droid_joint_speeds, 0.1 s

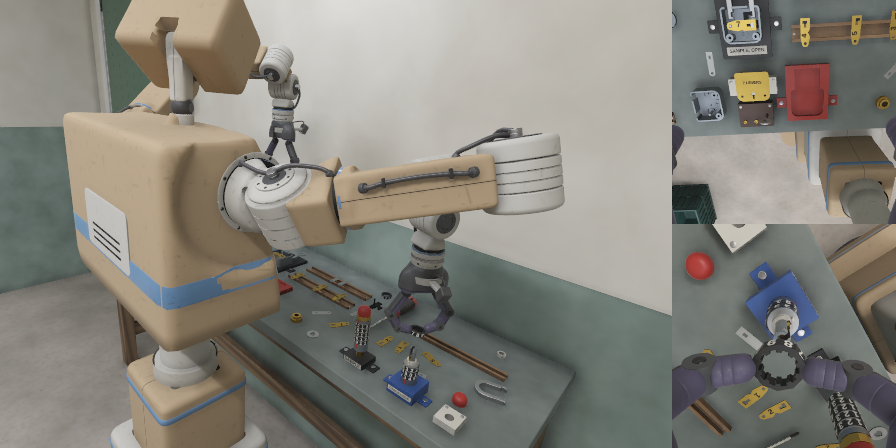R joints 121 58 -123 131 -75 8 14, 294 -352 136, 0 0 -100, -82 57 0, 26, tips 0 -25 131, 0 18 130. L joints 136 17 -115 87 -84 43 -118, 400 204 327, 0 0 -100, 0 -100 0, 126, tips 0 75 146, 0 -74 147. Torso joints 550. Base. Camera -314 -689 569, 69 65 -32, 70 -71 7

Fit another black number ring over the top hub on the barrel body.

[-0.39, -0.26, -0.10, -0.31, 0.10, -0.12, -0.08, 0.91, 0.000, 0.000, 0.000, 0.000, 0.000, 0.000, 0.00, -0.01, -0.01, -0.01, 0.00, 0.00, -0.01, 0.00, 0.000, 0.000, 0.000, 0.000, 0.000, 0.000, 0.000, 0.000, 0.000, 0.00]
